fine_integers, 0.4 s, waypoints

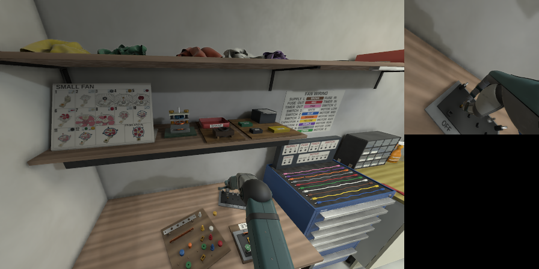R 772 -45 90, 1 0 -100, 100 -9 1, 0, tips 15 35 125, 16 58 126, 6 44 66. Base. Camera 33 169 872, 92 -4 -39, -4 -100 0
77242,-4525,9017,23121,21203,90,34,1510,3539,12477,1582,5763,12606,647,4384,6596,0,0,0

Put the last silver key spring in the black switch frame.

83266,-6915,8258,23201,20863,297,0,1537,4358,12259,1703,4951,12372,640,4370,6569,-1,0,-4
